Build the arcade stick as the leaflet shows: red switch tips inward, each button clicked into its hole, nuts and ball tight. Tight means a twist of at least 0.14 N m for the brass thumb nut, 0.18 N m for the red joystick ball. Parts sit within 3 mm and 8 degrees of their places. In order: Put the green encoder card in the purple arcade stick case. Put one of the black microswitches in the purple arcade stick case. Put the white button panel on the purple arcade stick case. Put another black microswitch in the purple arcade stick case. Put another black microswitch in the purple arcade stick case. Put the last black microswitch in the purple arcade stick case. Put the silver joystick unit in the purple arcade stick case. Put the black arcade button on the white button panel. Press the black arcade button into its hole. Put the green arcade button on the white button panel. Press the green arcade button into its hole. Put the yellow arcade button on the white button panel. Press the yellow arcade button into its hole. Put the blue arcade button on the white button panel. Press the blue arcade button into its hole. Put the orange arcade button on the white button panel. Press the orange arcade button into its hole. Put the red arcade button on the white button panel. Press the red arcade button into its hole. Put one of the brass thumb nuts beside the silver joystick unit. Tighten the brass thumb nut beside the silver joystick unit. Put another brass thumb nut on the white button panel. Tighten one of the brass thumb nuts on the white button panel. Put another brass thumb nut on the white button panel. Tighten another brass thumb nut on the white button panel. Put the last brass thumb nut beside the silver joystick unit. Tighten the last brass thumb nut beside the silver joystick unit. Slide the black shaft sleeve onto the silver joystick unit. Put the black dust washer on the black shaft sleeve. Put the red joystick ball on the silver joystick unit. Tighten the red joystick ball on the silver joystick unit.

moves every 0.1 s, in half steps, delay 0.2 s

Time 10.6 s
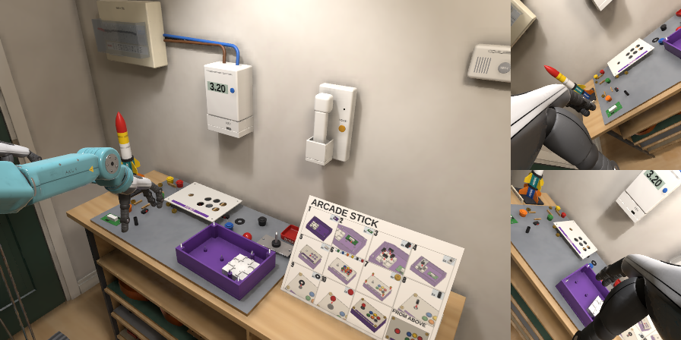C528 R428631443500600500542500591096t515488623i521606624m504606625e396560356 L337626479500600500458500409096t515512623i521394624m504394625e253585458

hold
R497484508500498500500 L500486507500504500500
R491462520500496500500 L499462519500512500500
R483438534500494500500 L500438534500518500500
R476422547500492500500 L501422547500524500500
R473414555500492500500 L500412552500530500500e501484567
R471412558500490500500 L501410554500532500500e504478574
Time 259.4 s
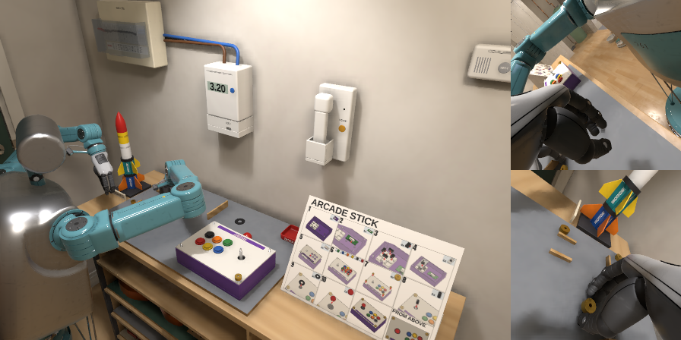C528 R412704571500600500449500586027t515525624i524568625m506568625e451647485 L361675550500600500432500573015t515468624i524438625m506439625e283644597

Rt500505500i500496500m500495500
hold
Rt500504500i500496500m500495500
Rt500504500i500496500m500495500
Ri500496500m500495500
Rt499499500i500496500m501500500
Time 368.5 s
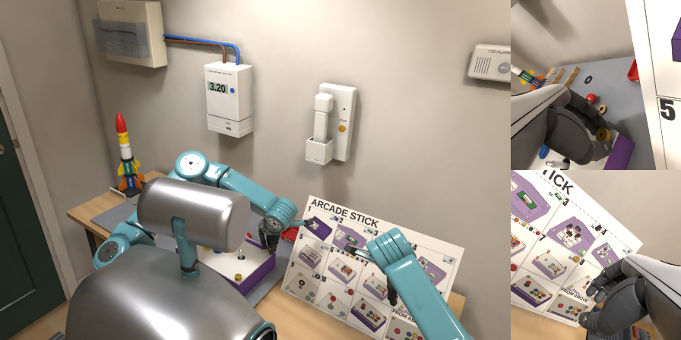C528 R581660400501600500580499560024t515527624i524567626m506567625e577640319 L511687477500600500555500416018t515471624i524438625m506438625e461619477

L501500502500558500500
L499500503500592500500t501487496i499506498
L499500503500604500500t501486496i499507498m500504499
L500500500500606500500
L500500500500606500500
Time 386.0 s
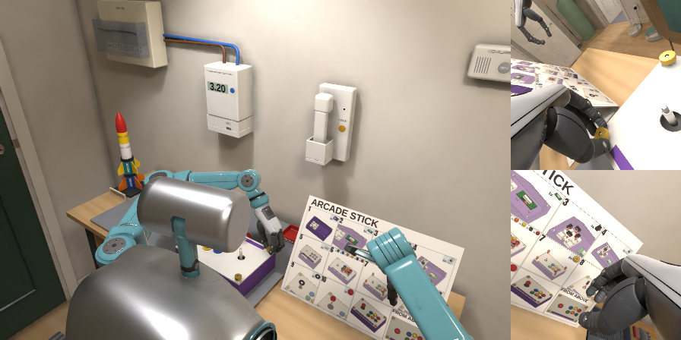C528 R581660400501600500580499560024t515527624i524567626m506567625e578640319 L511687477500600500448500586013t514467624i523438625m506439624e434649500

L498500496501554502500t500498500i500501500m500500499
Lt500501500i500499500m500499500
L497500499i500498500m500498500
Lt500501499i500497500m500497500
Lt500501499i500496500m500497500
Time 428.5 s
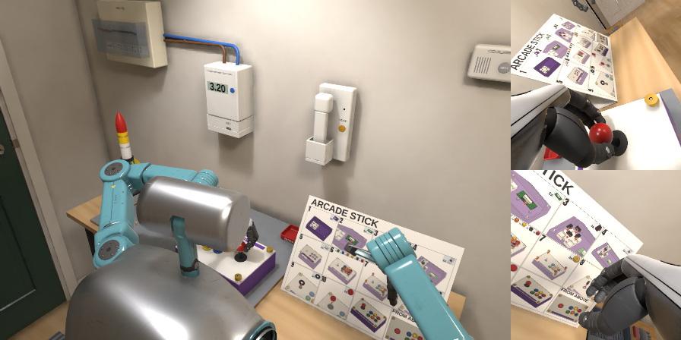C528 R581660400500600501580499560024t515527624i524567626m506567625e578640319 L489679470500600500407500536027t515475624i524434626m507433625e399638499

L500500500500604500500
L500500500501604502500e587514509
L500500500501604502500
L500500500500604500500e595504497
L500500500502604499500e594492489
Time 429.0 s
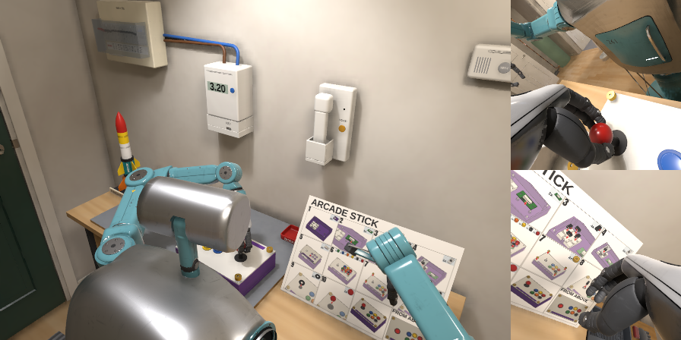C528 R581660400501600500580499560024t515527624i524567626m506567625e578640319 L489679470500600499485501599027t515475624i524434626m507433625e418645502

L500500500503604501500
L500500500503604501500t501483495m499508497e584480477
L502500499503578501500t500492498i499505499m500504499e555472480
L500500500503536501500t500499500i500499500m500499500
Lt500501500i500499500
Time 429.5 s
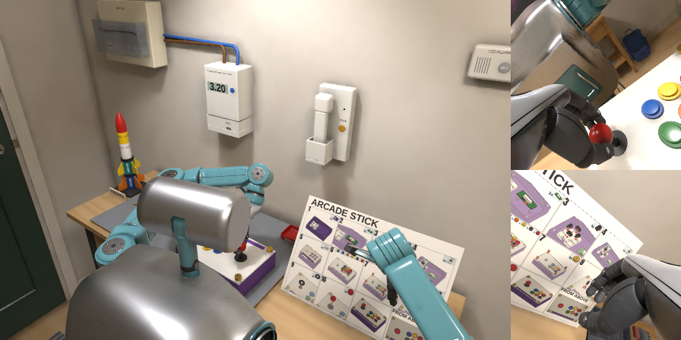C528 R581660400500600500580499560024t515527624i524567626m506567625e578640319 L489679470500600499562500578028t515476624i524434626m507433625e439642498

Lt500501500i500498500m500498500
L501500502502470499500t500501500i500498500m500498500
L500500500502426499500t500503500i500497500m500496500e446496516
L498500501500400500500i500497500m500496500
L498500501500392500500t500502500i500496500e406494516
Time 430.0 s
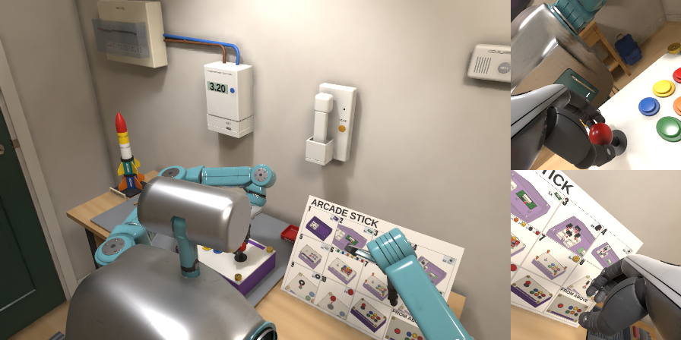C528 R581660400500600501580499560024t515527624i524567626m506567625e578640319 L489679470500600501533499594034t515479624i524430626m507429625e435641499

L500500500499390498500t500500499
L500500500499388498500t500499500e395486501
L500500500499388498500
L500498500499390498500
L500500500499394498500
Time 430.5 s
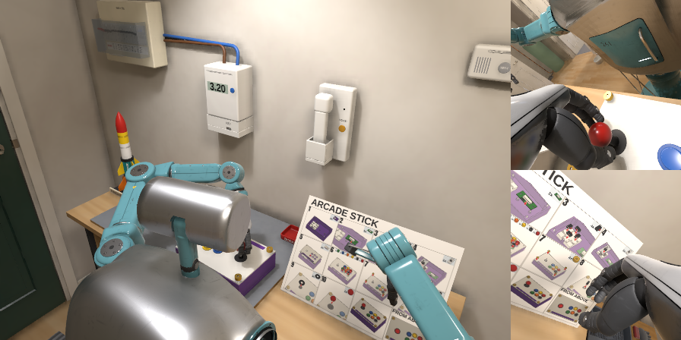C528 R581660400500600501580499560024t515527624i524567626m506567625e578640319 L489679470499600501437499578037t515479624i524427626m507427626e409638500

L500500500499402498500i500501500e442462478
L499498498499408498500
L499498498501410497500e479452479
L500500500501410497500
L502498499499410498500
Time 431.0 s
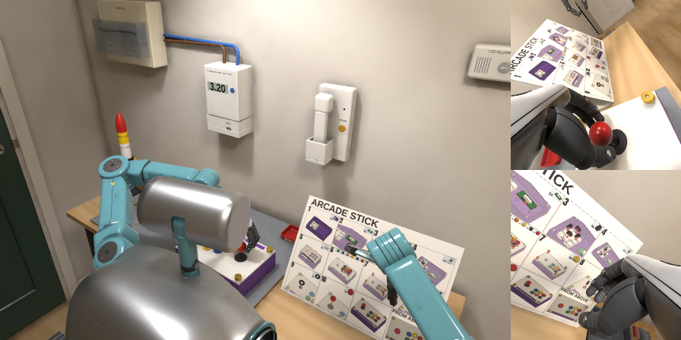C528 R581660400500600501580499560024t515527624i524567626m506567625e578640319 L489679470499600501400499509037t515479624i524427626m507427626e396629495

L502498499499406498500e548444485
L502500499500402500500
L502500499500396500500e594428471
L502500499500390500500
L500498500502388499500e611442454
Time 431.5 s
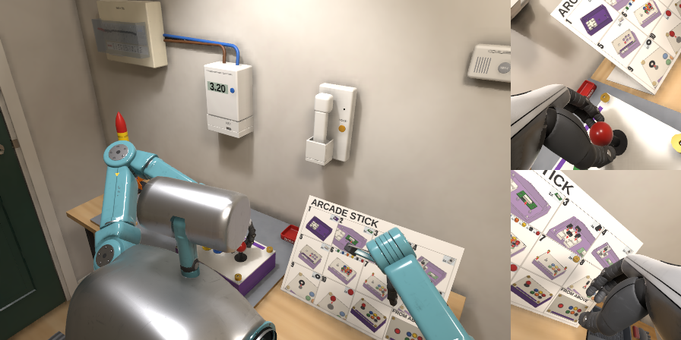C528 R581660400501600500580499560024t515527624i524567626m506567625e578640319 L489679470500600500430499429037t515479624i524428626m507427626e411613490

L500500500500390500500t500495500i500507500m500506500
L500500500500390500500e597470452
L499500498501410502500t500498500i500507500m500506500
L501500497501452502500t500498499i499503499m500501499
Lt501490498i499505498m500504498
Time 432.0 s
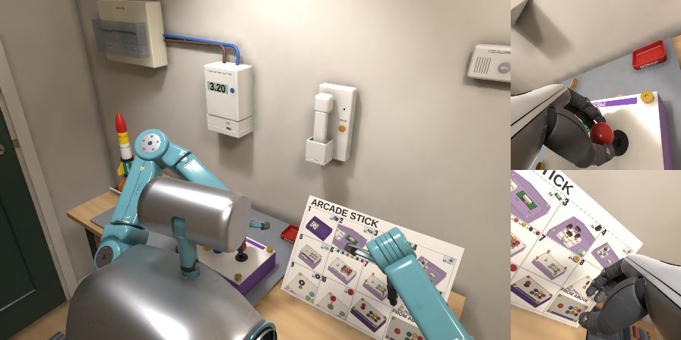C528 R581660400501600500580499560024t515527624i524567626m506567625e578640319 L489679470500600500519500402029t515477625i524433626m507432626e436603479

Lt502483496i499508497m499506497
L500500500500520500500t502481495i499509497m499508497
L500500500500564500500i498510497
L498500501498596501500e419516539
L497500499498608501500
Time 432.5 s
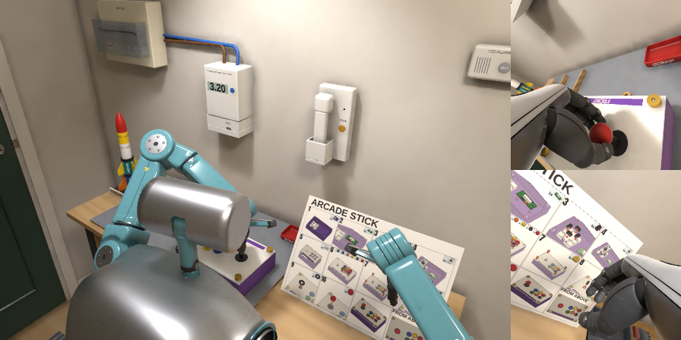C528 R581660400500600501580499560024t515527624i524567626m506567625e578640319 L489679470500600500495500400026t515474624i524434625m506433625e434604481

L499500498500610500500
L500500500500610500500e386560545
L498500501500608500500
L500500500497602499500
L500500500497598499500e429562517
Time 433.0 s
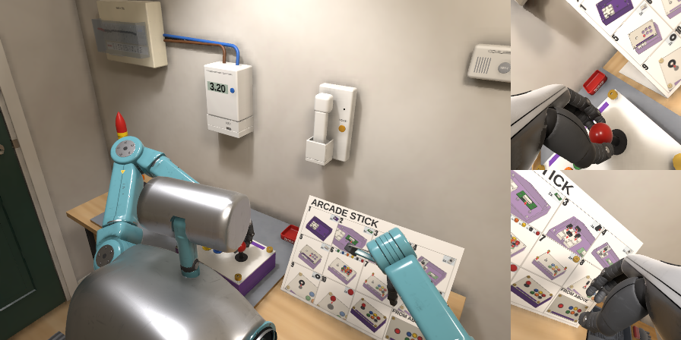C528 R581660400500600501580499560024t515527624i524567626m506567625e578640319 L489679470499600501418500442026t515474624i524434625m506433625e406617492

L500500500500594500500
L500500500500590500500
L500500500498588501500
L500500500498590501500
L500500500498594501500
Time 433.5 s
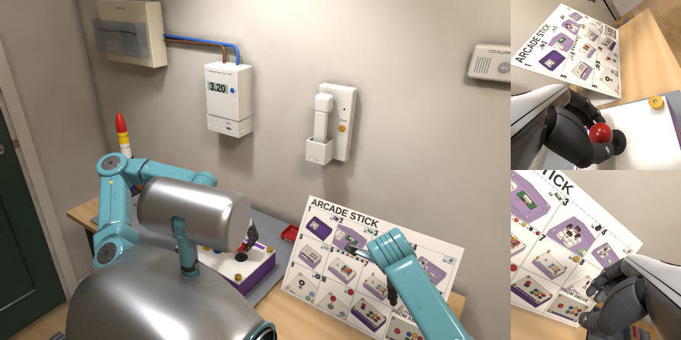C528 R581660400500600501580499560024t515527624i524567626m506567625e578640319 L489679470499600501403499524026t515474624i524434625m506433625e397631496

L500500500500602500500
L500500500500608500500
L500500500500610500500e588516511
L500500500500610500500
L500500500500610500500e603504495
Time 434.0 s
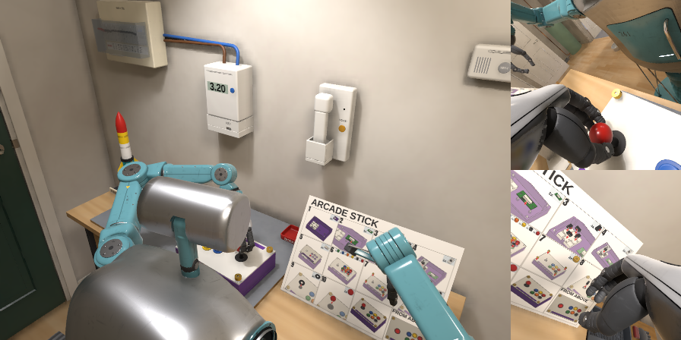C528 R581660400501600500580499560024t515527624i524567626m506567625e578640319 L489679470500600500462500593026t515474624i524434625m506433625e413639501

L500502500501610502500
L500500500503610501500e595500481
L500500500503598501500t500489498i499507499m500505499
L500500500503558501500t500497500i500502500m500501500
Lt500501500i500499500m500499500
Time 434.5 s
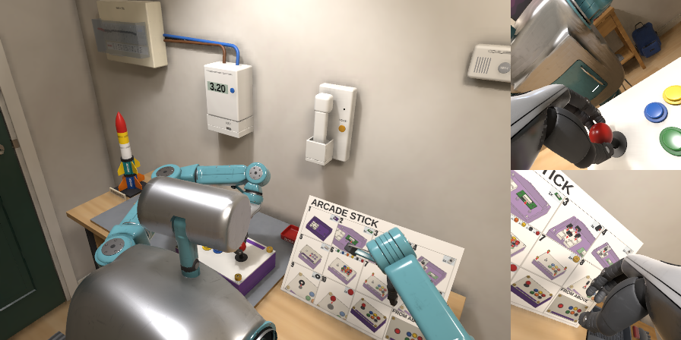C528 R581660400501600500580499560024t515527624i524567626m506567625e578640319 L489679470500600499556501583026t515475624i524434625m506433625e438641498

Lt500501500i500498500m500498500
Lt500501500i500498500m500498500
Lt500502500i500497500m500497500
Lm500497500
hold
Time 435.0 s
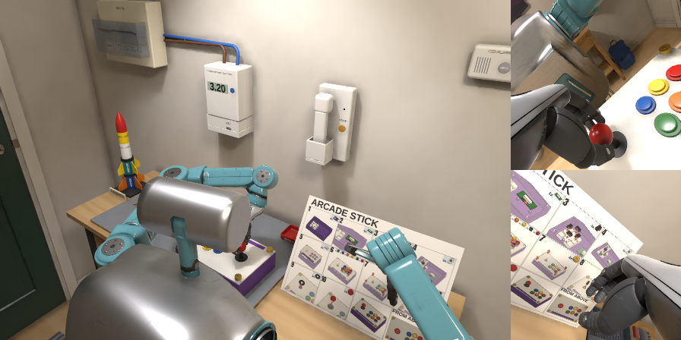C528 R581660400500600501580499560024t515527624i524567626m506567625e578640319 L489679470500600500563500578033t515478624i524430626m506430625e440641497

Li500498500
L500500500500486500500m501499500
L500500500500446500500t500501500i500498500e459496512
L500500500499408498500
L498500501501392497500m500499500e407494518
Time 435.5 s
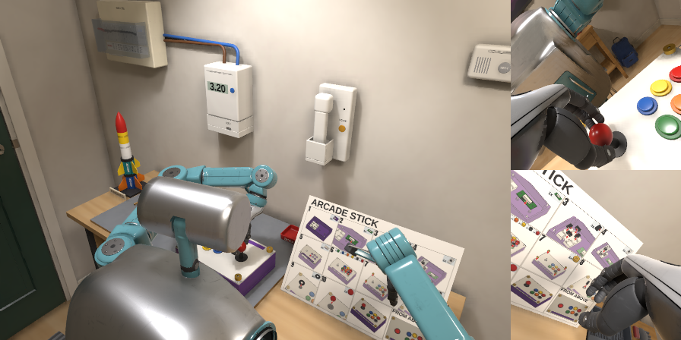C528 R581660400500600501580499560024t515527624i524567626m506567625e578640319 L489679470499600500549500587036t515479624i524428626m506428625e436640498

L500500500500390500500
L500500500500390500500e397490505
L500502500499390498500
L500500500499388498500e401482490
L500498500499392498500
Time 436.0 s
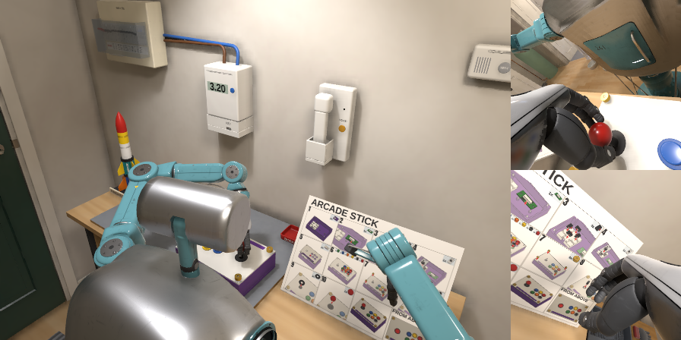C528 R581660400500600501580499560024t515527624i524567626m506567625e578640319 L489680470499600501453499588037t515479624i524427626m506427625e411638501

L499498498499400498500e433462478
L500498500501406497500
L500498500501408497500e472454477
L499498498499410498500
L499500498499410498500
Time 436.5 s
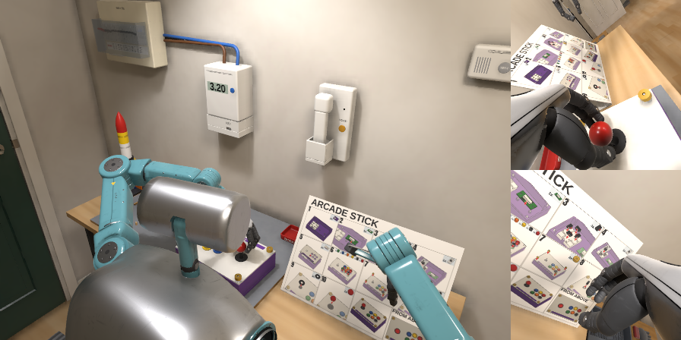C528 R581660400500600501580499560024t515527624i524567626m506567625e578640319 L489679470499600501401499515037t515479624i524427626m506427625e397628495

L502500499499408498500e538468496
L503498501499404498500
L503500501500398500500
L502498499502392499500
L502498499502390499500
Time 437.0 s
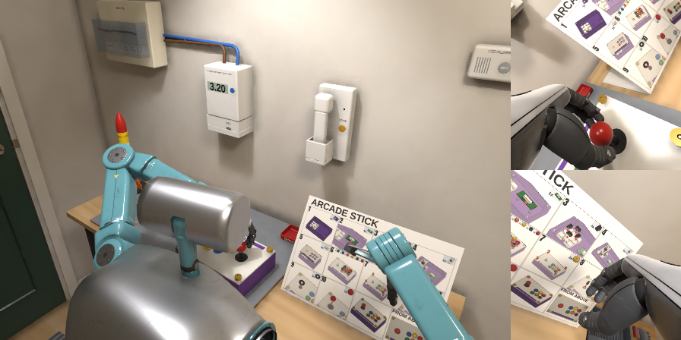C528 R581660400501600500580499560024t515527624i524567626m506567625e578640319 L489679470499600500425499434037t515479624i524427626m506427625e409617492

L500500500500390500500t500497500i500504500m500502500e609452455
L500502500500390500500t500495500i500506500m500505500
L500500500501396502500t500495500i500506500
L499500498501434502500t500501500i500505500m500505500
L499500498500474500500t501501500i500501500m500505500
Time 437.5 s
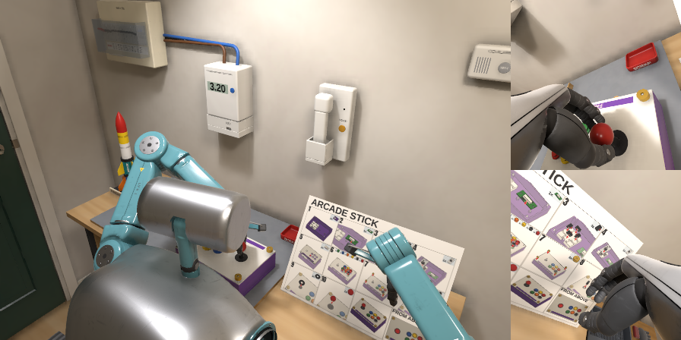C528 R581660400501600500580499560024t515527624i524567626m506567625e578640320 L489679470500600500520500402030t514477625i524432626m506431625e436607482

Lt502492498i499504498m500502499
L500500500500508500500t502484497i499506498m500503498
L502500499498546501500t502481496i499508498m500504498e468500512
L502500499498586501500t502483496i499509498m500505498
L500500500500606500500i499510498m500506498
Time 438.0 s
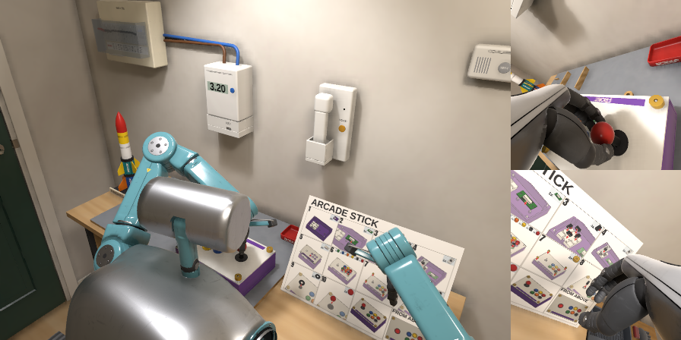C528 R581660400500600501580499560024t515527624i524567626m506567625e578640319 L489679470500600500503500400026t515474624i524432626m506433624e435606482

L498500501500610500500t502482495i498512497m500507498e393542546
L500500500500610500500
L499500498500610500500e388566535
L498502501498606501500
L498502501498602501500
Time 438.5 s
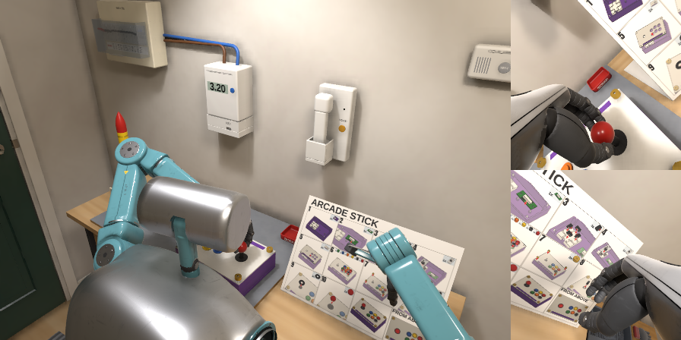C528 R581660400500600501580499560024t515527624i524567626m506567625e578640319 L489679470500600501423500437026t515474624i524432626m507434625e409618493

L499502498498598501500e447548509
L499502498498594501500t501484496
L499502498498592501500e497558519
L499502498498596501500e520572526
L497502499498600501500
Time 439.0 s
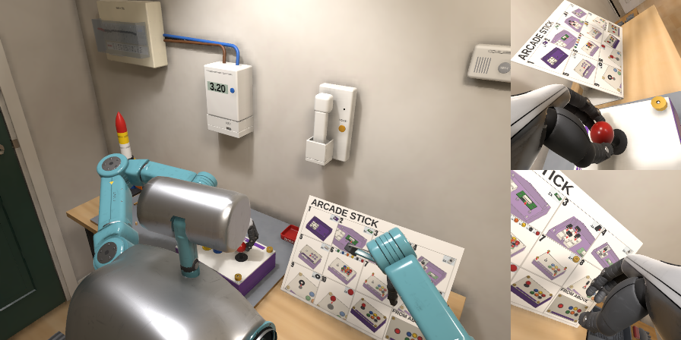C528 R581660400500600501580499560024t515527624i524567626m506567625e578640319 L489679470500600501402500521026t514474624i524432626m507433625e397633497

L499502498499606503500
L499502498499610503500
L499502498499612503500t503484496i499510498m499506498e592516509
L499502498499610503500
L498502496501610502500e602500493
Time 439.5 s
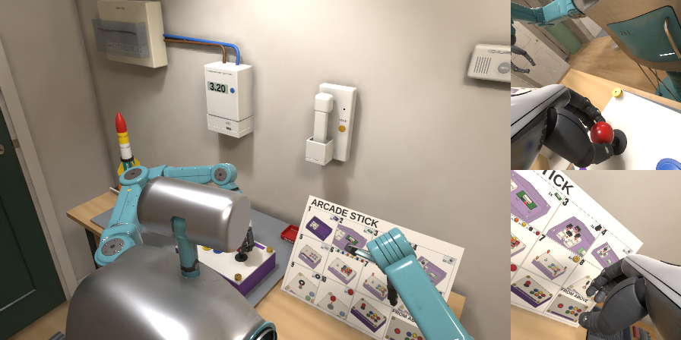C528 R581660400501600500580499560024t515527624i524567626m506567625e578640319 L489679470501600500472500596026t514474624i524433626m506434625e414643502

L499502498501612502500t502485496m500505498e601490485
L499502498503612501500
L499500498503596501500t501490498i499506498m500503499e578486478
L500500500501556502500t500498500i500501500m500501500
L500500500503520501500t500501500i500499500m500499500
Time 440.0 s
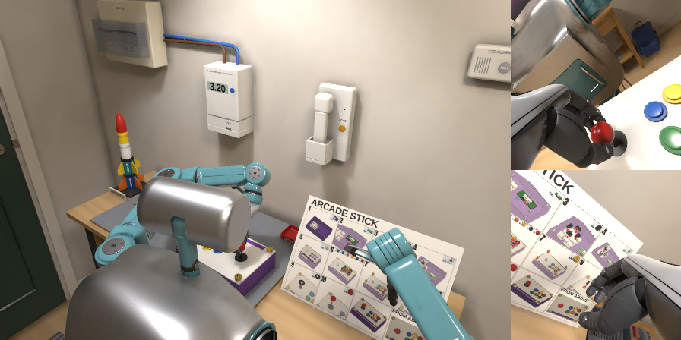C528 R581660400500600500580499560024t515527624i524567626m506567625e578640319 L489679470501600499556500583026t514475624i524433626m506434624e438642498

Lt500501500i500499500m500498500
Lt500502500i500498500m500498500
Lt500502500i500498500m500497500
Lt500504500i500494500m500496500
Li499496499m500496500
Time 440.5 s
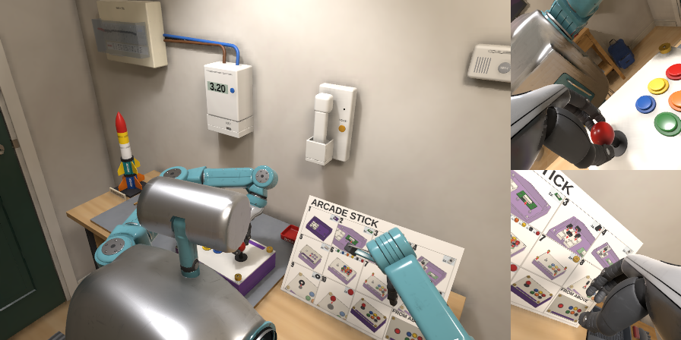C528 R581660400500600501580499560024t515527624i524567626m506567625e578640319 L489679470500600500563500577032t514478625i524430626m506431625e440642497

Lt501501500
L500500500500486500500
L500500500500446500500i500501500m501499500e459496512
L498500501500408500500
L498500501500392500500e407494518
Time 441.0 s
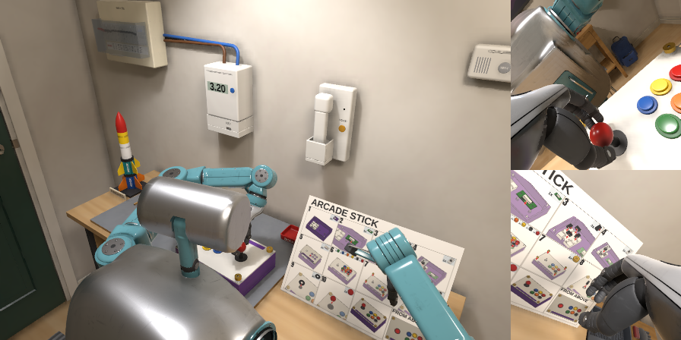C528 R581660400500600501580499560024t515527624i524567626m506567625e578640319 L489679470500600501549499587038t515480625i524427625m506427625e436641498

L500500500499390498500
L500500500499390498500
L498500501497388499500e398490498
L498500501497388499500
L499498498499392498500e418476484
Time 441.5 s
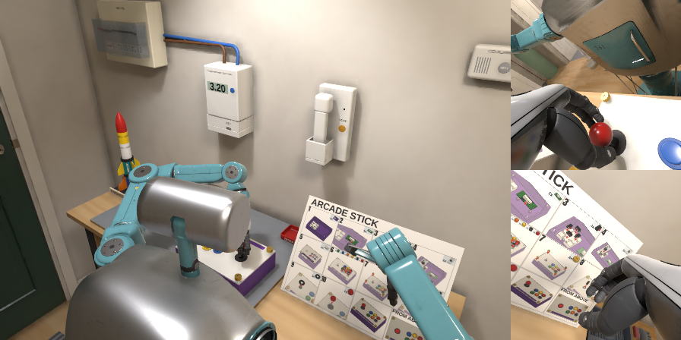C528 R581660400500600501580499560024t515527624i524567626m506567625e578640319 L489680470499600501452499588037t515480625i524427625m507427625e411640501

L501498497499400498500e437464478
L500498500499406498500
L500498500501408497500e473456479
L499500498501408497500
L501500497499408498500
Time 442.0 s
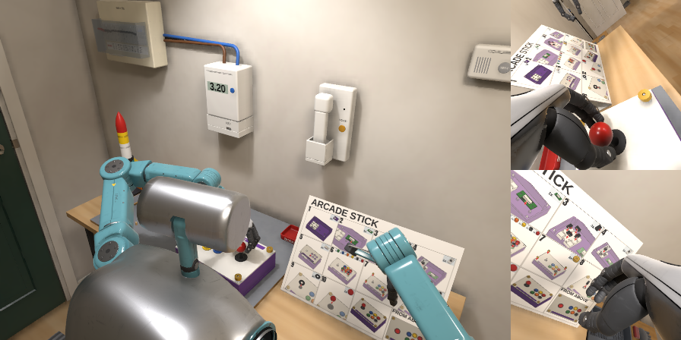C528 R581660400500600500580499560024t515527624i524567626m506567625e578640319 L489680470499600501400499507037t515480625i524427625m507427625e397630496

L502500499499406498500e540444486
L501498502499402498500
L500498500500396500500e588432476
L502500499500392500500
L503500501500390500500e614438455
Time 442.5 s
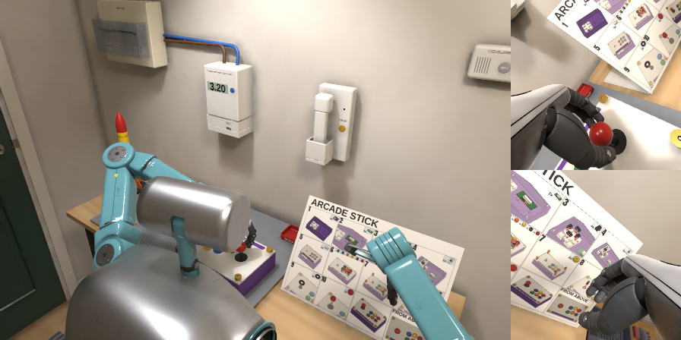C528 R581660400501600500580499560024t515527624i524567626m506567625e578640319 L489680470500600500426500433037t515480625i524427625m507427625e409615491

L500498500500390500500t500496500i500503500m500503500
L499498498500388500500t500494500i500505500m500504500
L500500500501398502500m500504500e588480456
L502502499501438502500t500500499i500505500m500504500
Lt500502500i500499500m500504500
